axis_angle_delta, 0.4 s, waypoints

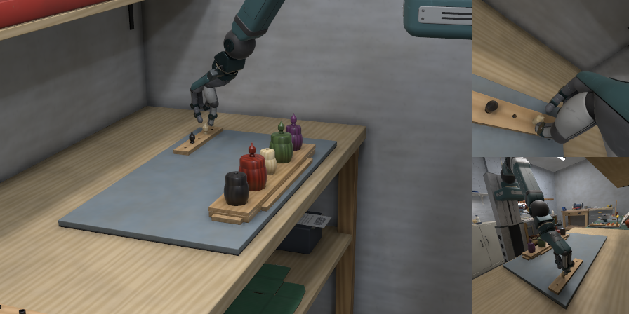R 709 -259 62, 0 0 -100, 92 -39 0, 12, tips 15 28 124, 16 65 125, 6 43 73. Base. Camera -90 1494 623, 36 -88 -33, -93 -37 -2

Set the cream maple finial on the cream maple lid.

position: 0.0 0.0 -1.7; rotation: -0.53 -0.84 -0.13 0.1; gripper: 0.7; thumb: -0.1 0.3 0.1; index: 0.0 -0.4 0.1; middle: 0.0 0.0 0.0
base: 0.0 0.0 0.0
